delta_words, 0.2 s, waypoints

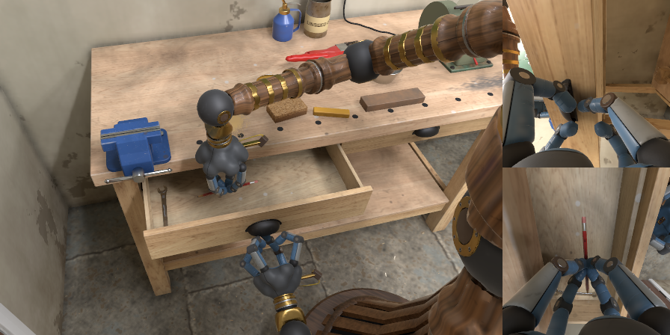R -53 862 688, 5 100 2, -49 4 -87, 2, tips 0 -10 178, 10 0 179, 0 12 178, -11 0 178. L 58 964 604, -25 -21 94, 58 75 32, 5, tips 0 -9 165, 34 0 132, 0 -34 132, -34 0 132. Camera 969, 1 75 66, 100 -2 0

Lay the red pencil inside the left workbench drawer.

R right 2 down 36 near 3 tipaway 0 close 2t500510494i485500490m500485491r515500491 L right 0 tipaway 0 close 1t500500500i500500501m500500500r500500500
